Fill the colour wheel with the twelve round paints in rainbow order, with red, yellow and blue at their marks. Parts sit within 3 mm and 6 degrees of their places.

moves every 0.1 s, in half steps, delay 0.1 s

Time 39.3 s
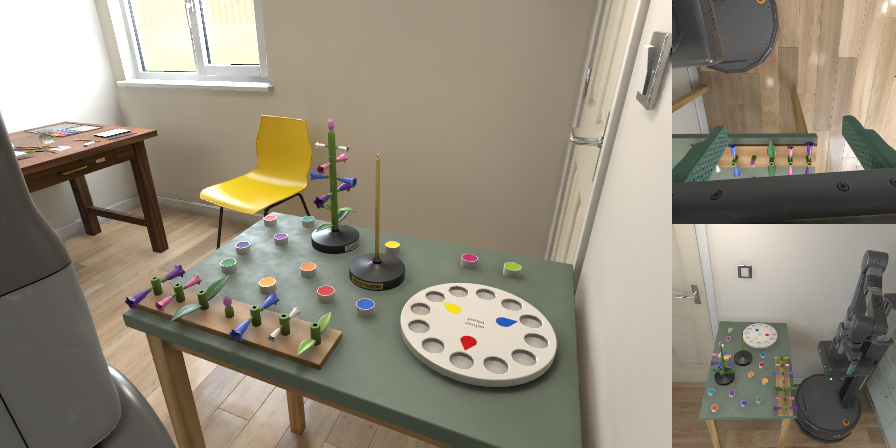C524 R403538352500600500407500536110e462452287

hold
R502500499 B504503497
B514510489
B527519478
B538526468
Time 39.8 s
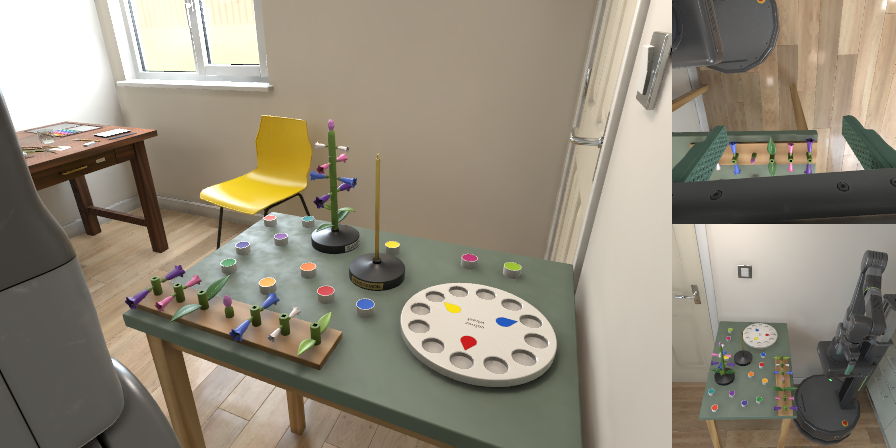C524 R404538359500600500408500539110e461452293

B545530463
R499500503 B547531462
B543529464
B535524471
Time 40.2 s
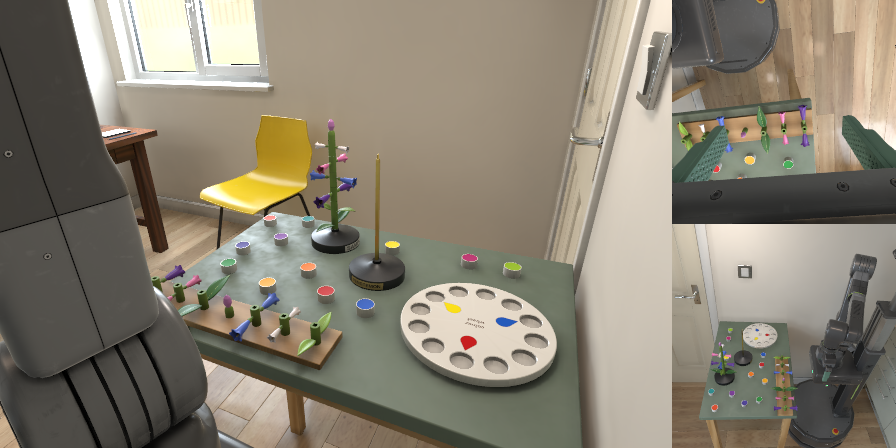C524 R408538388500600500413500549110e458452314

B523516480
hold
hold
hold
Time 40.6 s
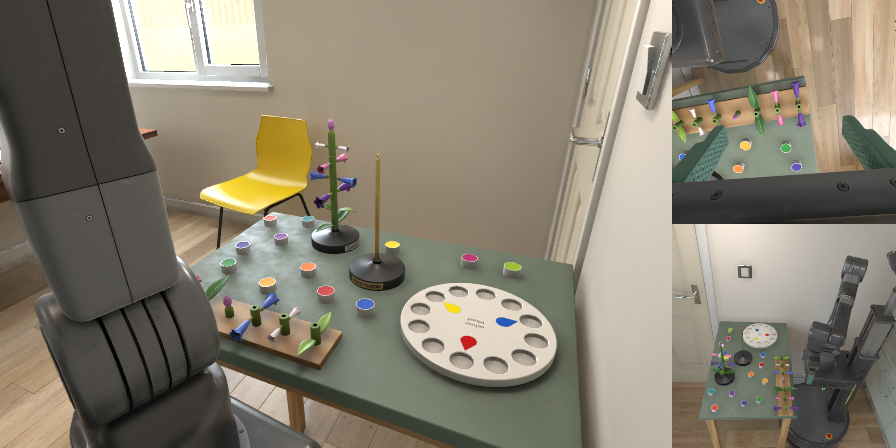C524 R411538396500600500414500552110e458452321

hold
hold
hold
hold
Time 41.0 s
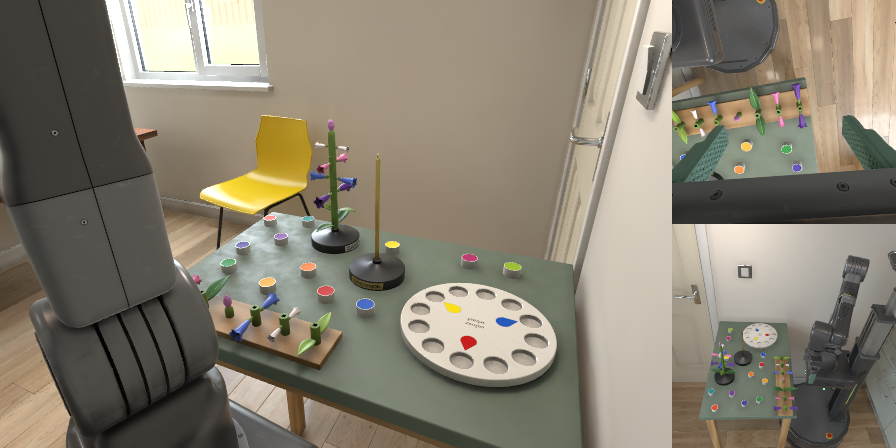C524 R411538396500600500414500552110e457452321

hold
R520506502500500500460
R541512507500500500460
R563524513501500502460
R578536515501500502460
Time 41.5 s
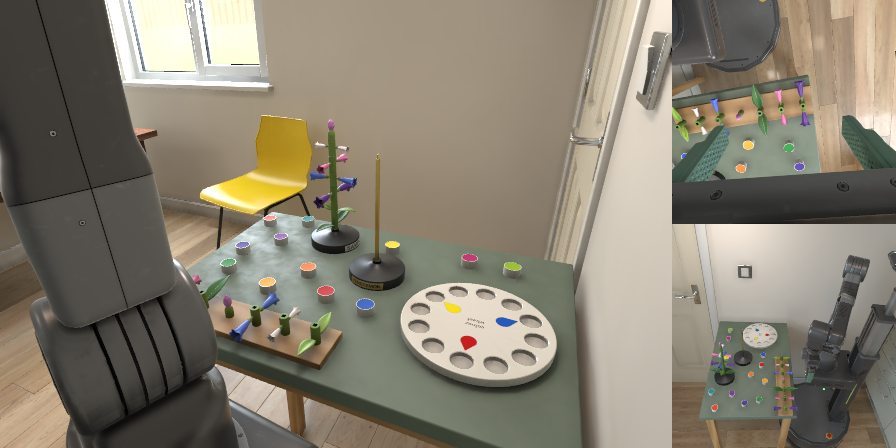C524 R416540397500600500414500552089e458452319

R587546515500500500472
R590550516
R588554517
R588558517
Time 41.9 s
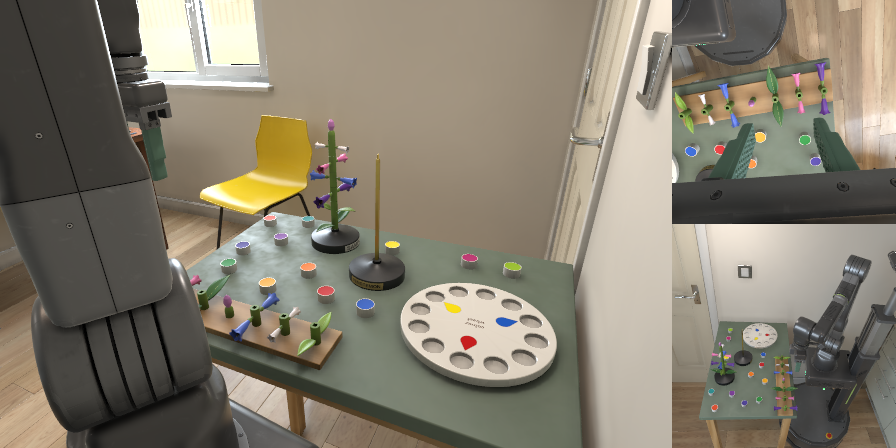C524 R434550401499600500414499552051e455452320

R587560515
R585560516
R583562517
R583564517
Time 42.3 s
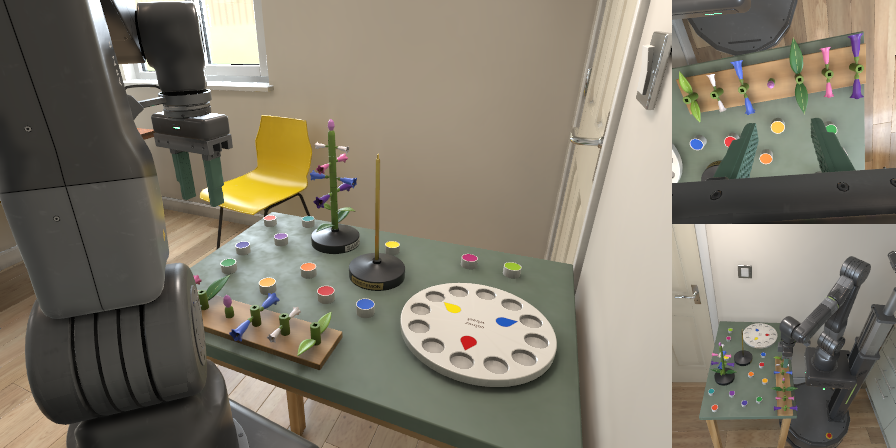C524 R452563404499600500414499552051e452452330

R582566515
R582566515
R580568514
R580568514
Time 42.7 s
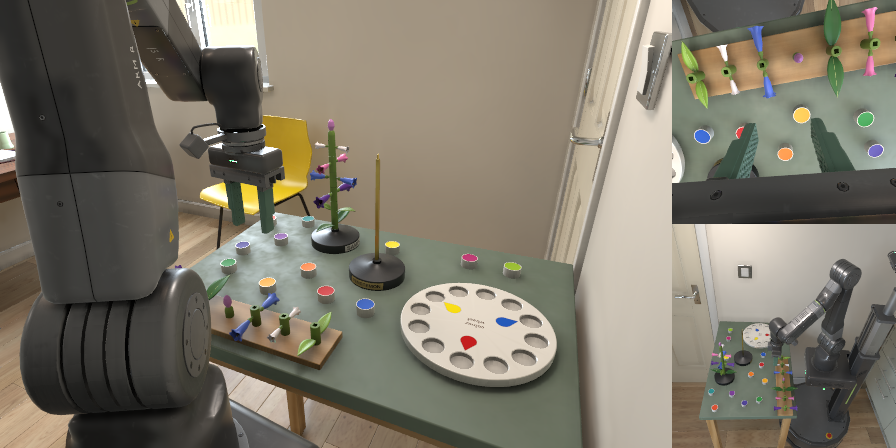C524 R469577408499600500414499552051e454454346

R578570515
R575570515
R570570513
R559564510
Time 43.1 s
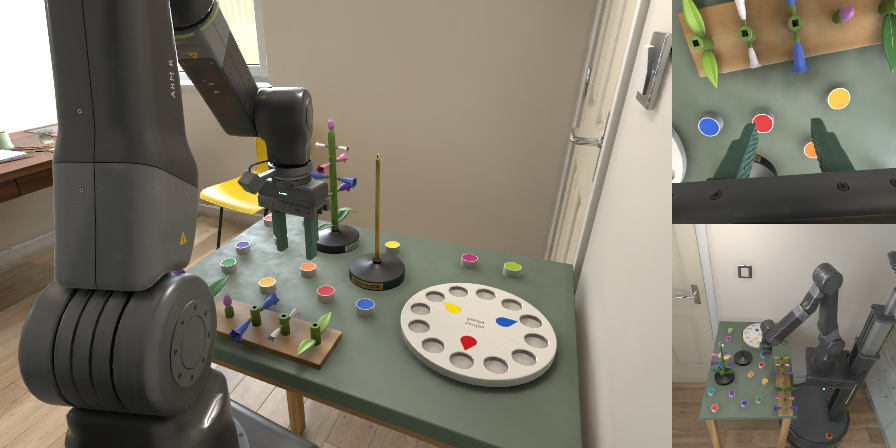C524 R485592411499600500414499552051e461459364

R542552508
R525538504
R512520500
R503506498
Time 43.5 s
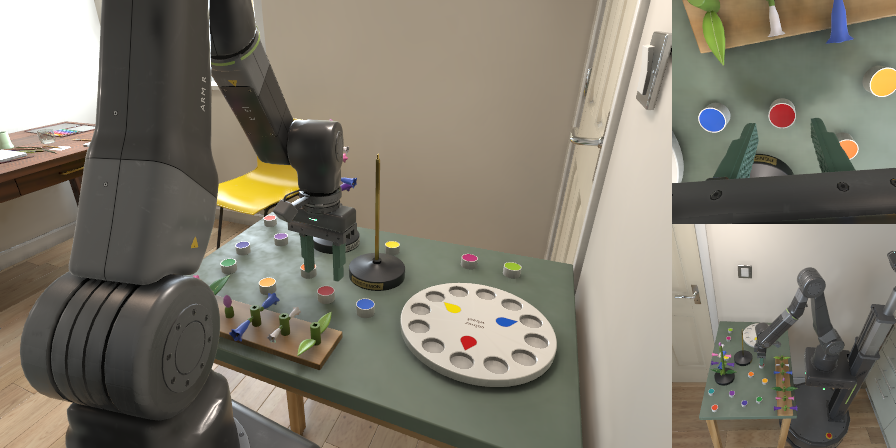C524 R493602413499600500414500551051e466464374

hold
hold
hold
hold
R499498498
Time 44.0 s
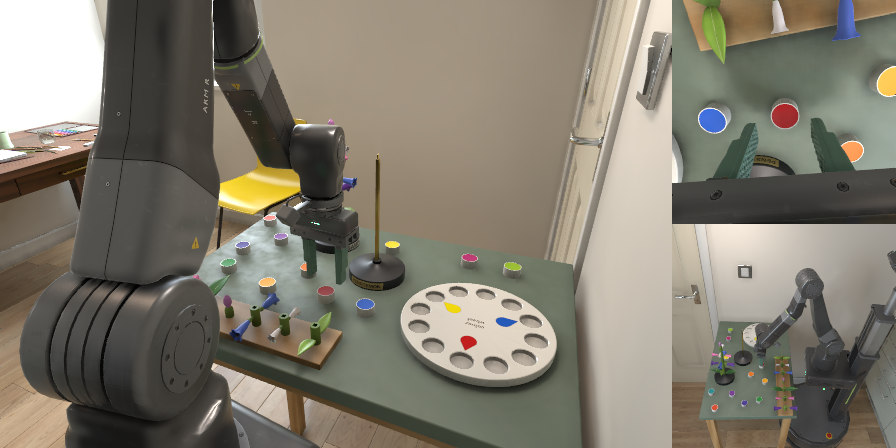C524 R493602413500600500414500551051e466464374

R498498497
hold
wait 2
R499520498
R497540499
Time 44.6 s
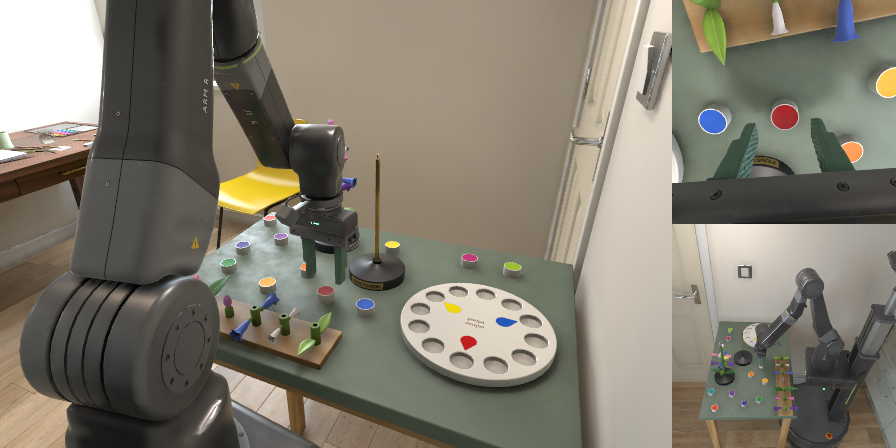C524 R493603412500600500414500551051e466465375

R497544499
R500534500
R501518497
hold
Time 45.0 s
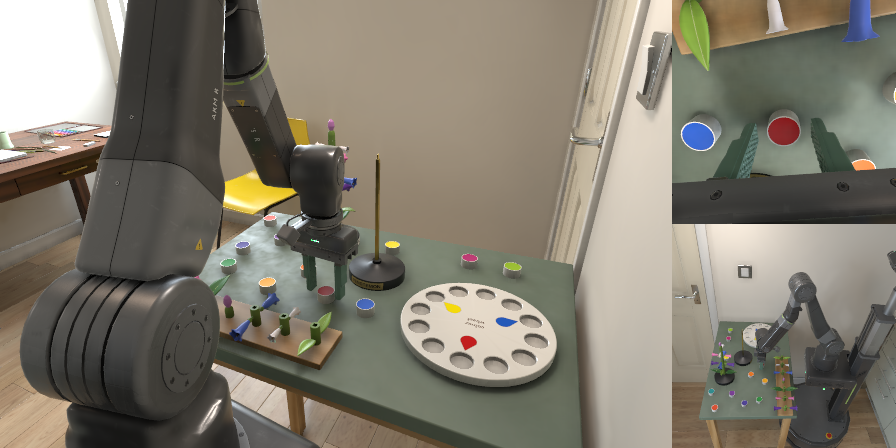C524 R493611413500600500414500551051e468469382

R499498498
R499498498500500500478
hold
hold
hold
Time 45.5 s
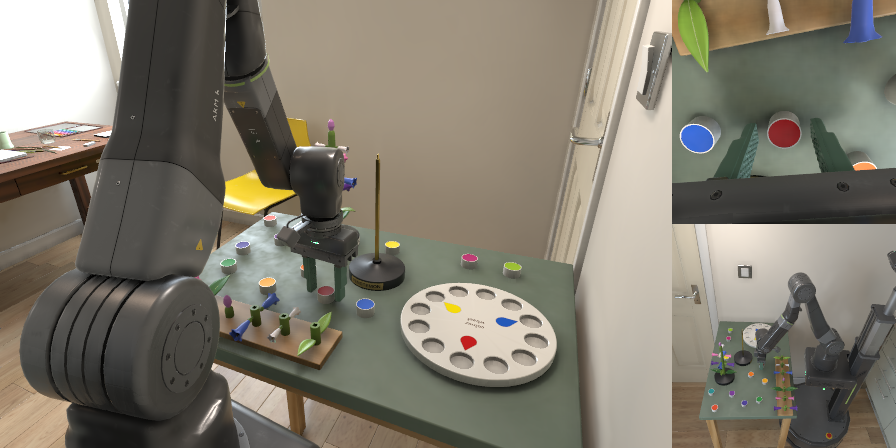C524 R493611412500600500414500551032e468469382

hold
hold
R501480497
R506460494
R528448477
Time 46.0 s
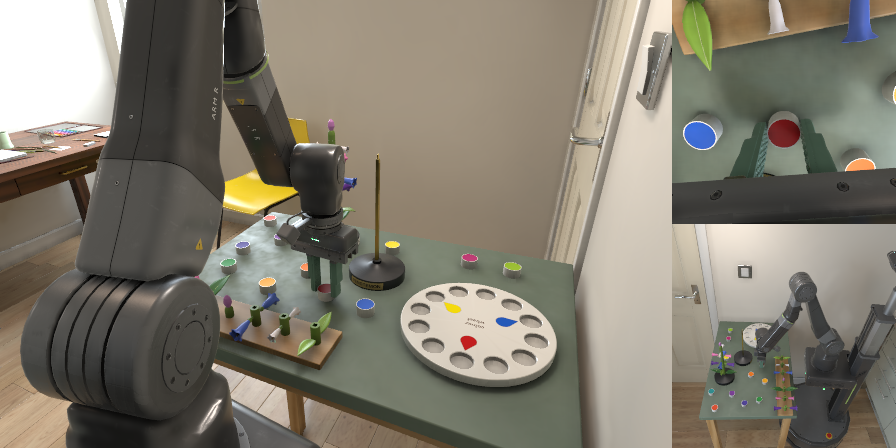C524 R493607412500600500414500551031e467466378

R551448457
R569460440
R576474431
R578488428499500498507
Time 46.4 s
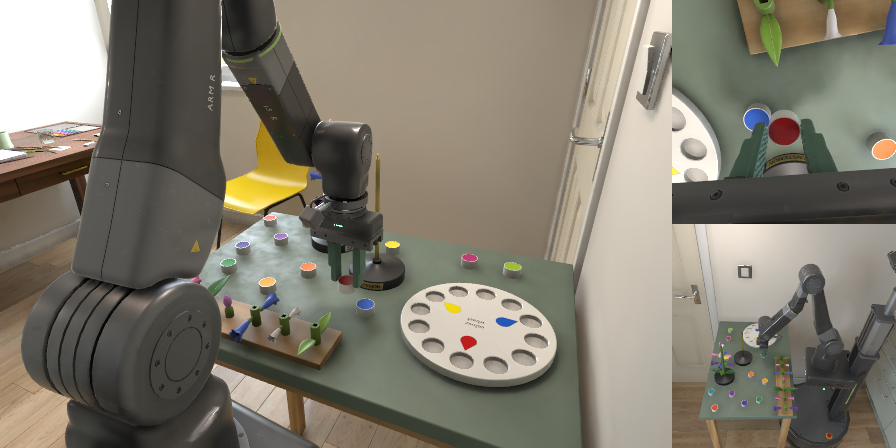C524 R506599401499600500414499552031e472461366

R576496424
R575500422
R575500422
R575500422
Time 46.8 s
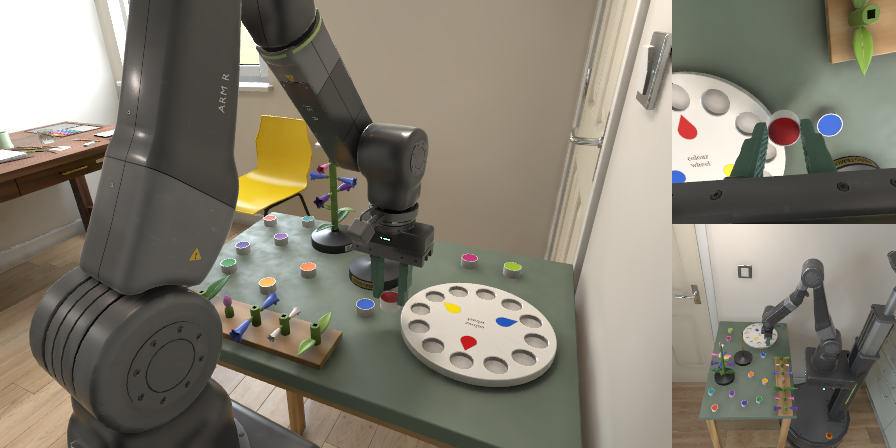C524 R523598386499600500414499552031e481461360

R574502423
R569508428
R563512436
R547518453
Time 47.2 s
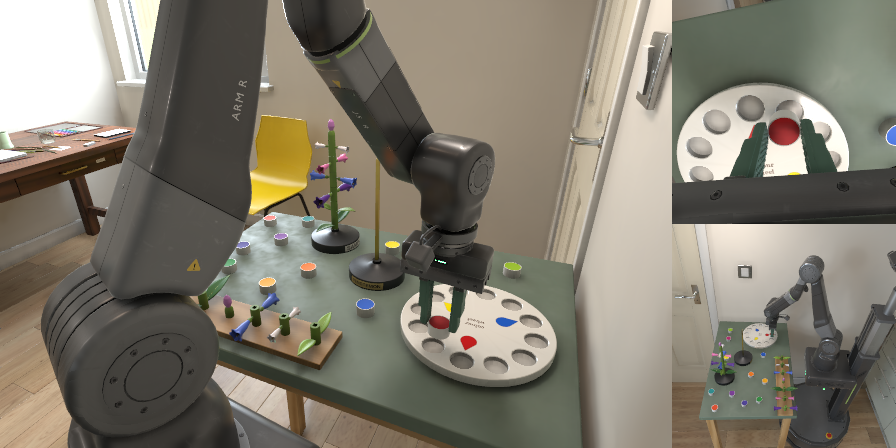C524 R538599371499600500414499552031e491463355

R529520470
R514514488
hold
hold
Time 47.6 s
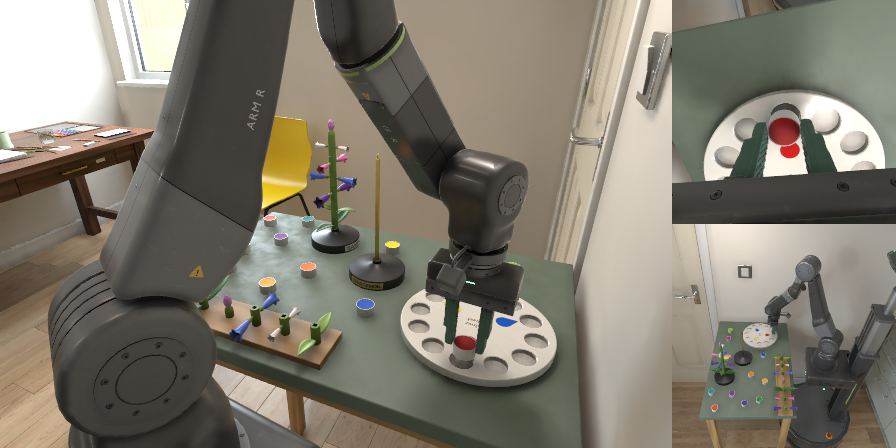C524 R542602367500600500414500551031e496465355

hold
R497500499
hold
R497508499
R496516498
R497520499
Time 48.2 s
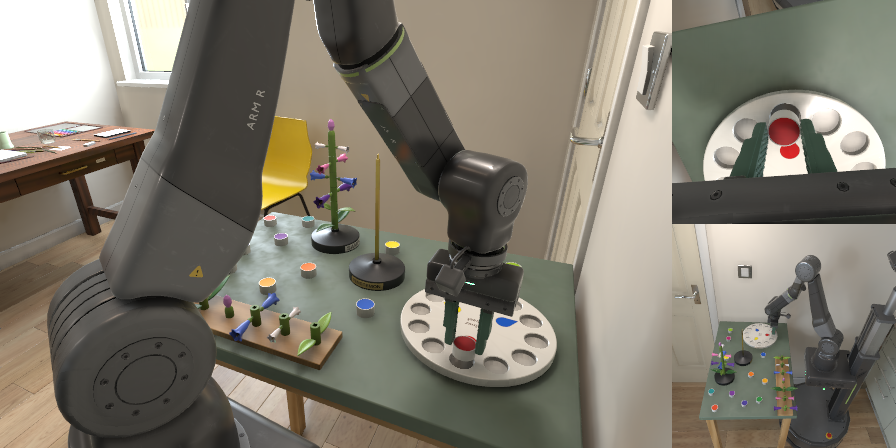C524 R542604367500600500414500551031e497466356

R497516499
R497512499
R500508500502500499513
hold
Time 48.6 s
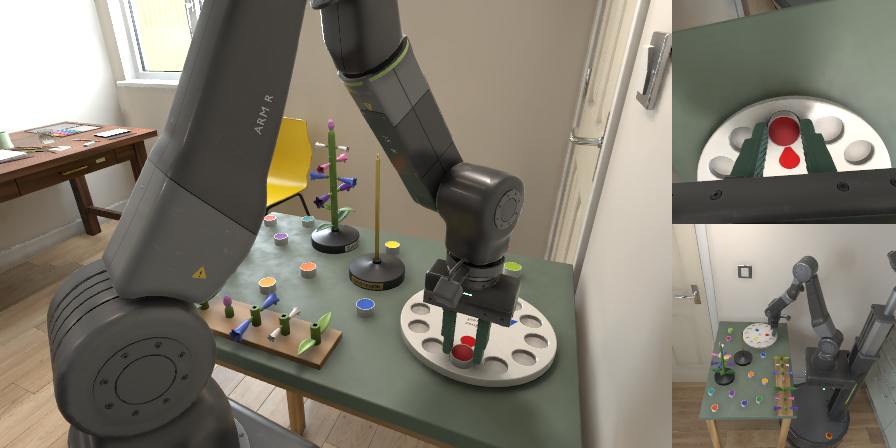C524 R542607367499600499414500552031e499467357

hold
hold
hold
hold
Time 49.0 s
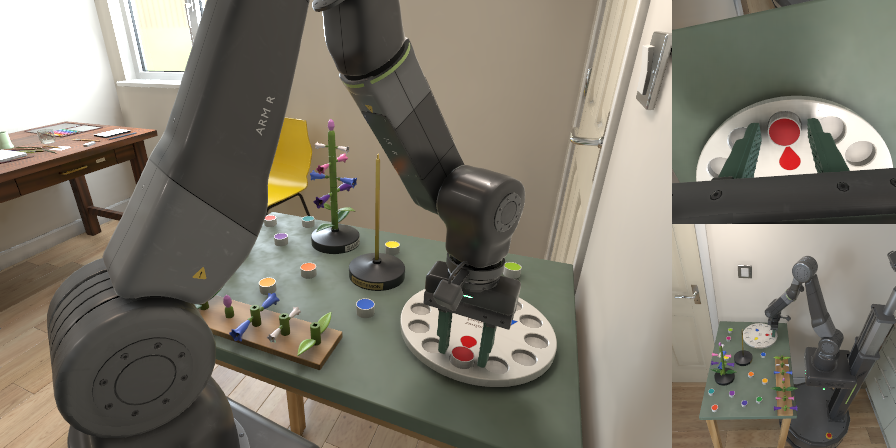C524 R542607367500600500414500551044e499467357

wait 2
R497480502
R491460508500500500506
R474450531
R457454557
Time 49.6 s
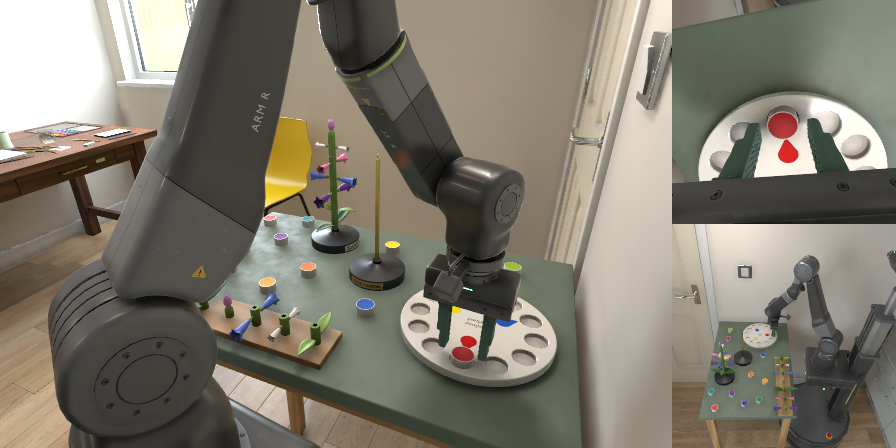C524 R541602368500600500414500552045e493464355

R443466574
R436480581
R429492582
R427498581
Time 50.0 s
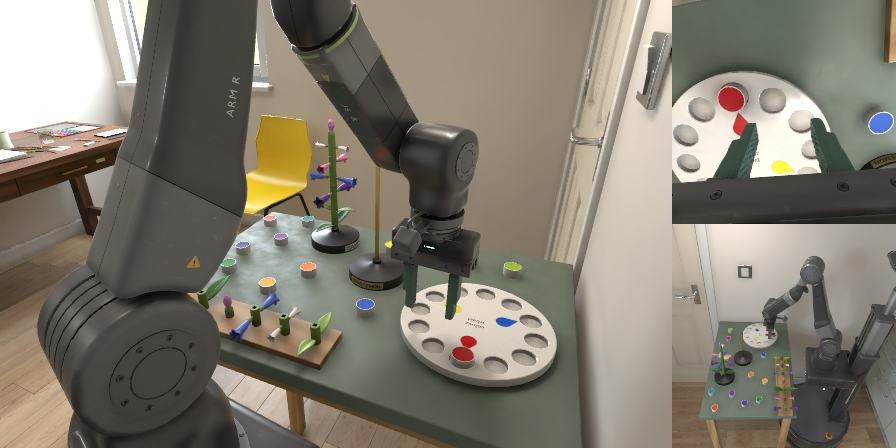C524 R529596384500600500414500551050e482461359

R427500581
R426500579
R425500578
R425500578
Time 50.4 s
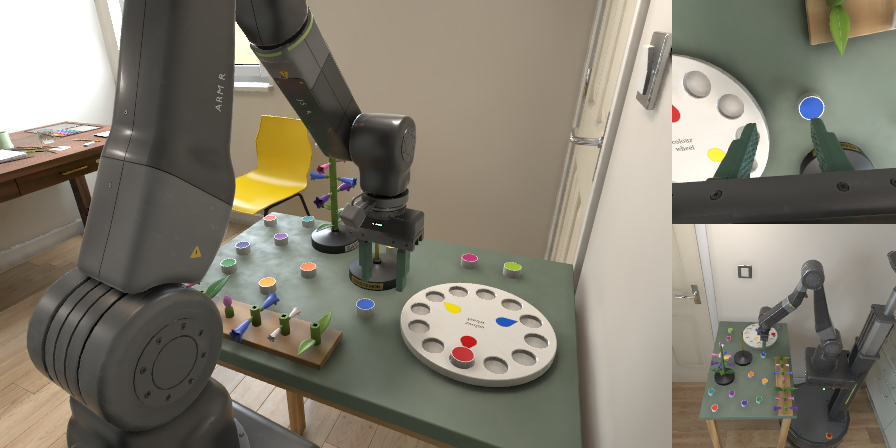C524 R513596401500600500414500552050e473461365

R425500578
R425500578
R426500579
R427500578
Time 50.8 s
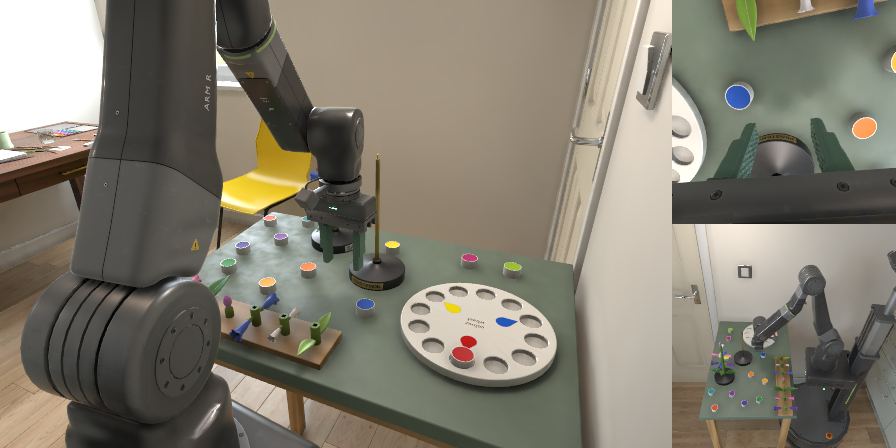C524 R497596417500600500414500552050e465463372

R428500580
R428500580
R431500581
R432500583
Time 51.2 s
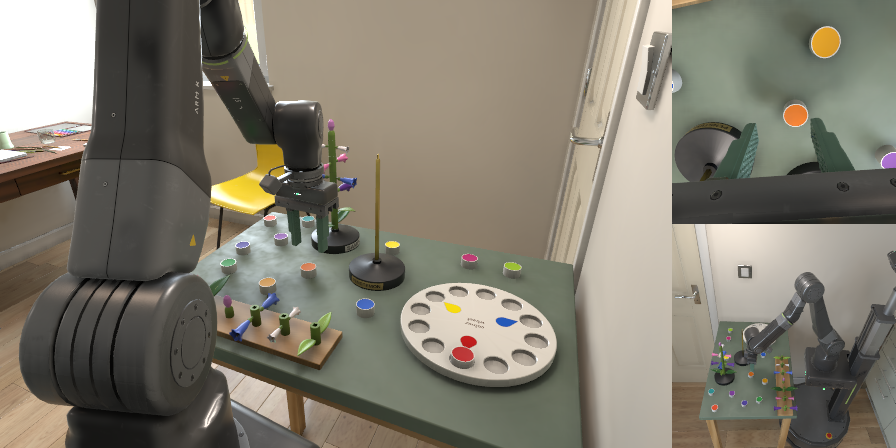C524 R481596434500600500414500552050e458467380

R436500585
R439498586
R444498587
R449498592
